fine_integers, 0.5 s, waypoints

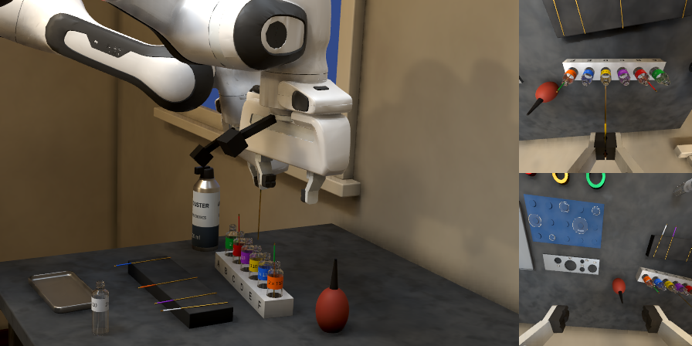R 607 -275 1106, 0 0 -100, 0 100 0, 80. L 727 -44 1050, 21 -5 -98, 24 97 0, 1. Camera -81 -1177 1382, 56 80 -22, 82 -57 4
60682,-27540,110596,10,31414,0,8000,72650,-4412,105049,3601,29033,-338,136

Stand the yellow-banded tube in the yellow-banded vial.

60686,-27514,110588,7,31416,-1,8000,72700,-4363,101829,3596,29035,-342,36
